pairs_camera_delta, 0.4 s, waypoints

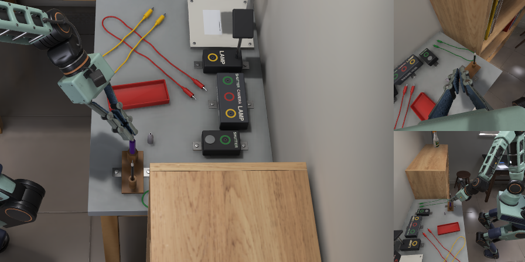R -154 -1 1443, 50 72 48, -53 70 -48, 4. Camera 1356, 8 -52 -85

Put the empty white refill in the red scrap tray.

position x=+8 y=-63 z=-87 rotation rx=+0.8 ry=+1.1 rz=-0.2 grip=-3
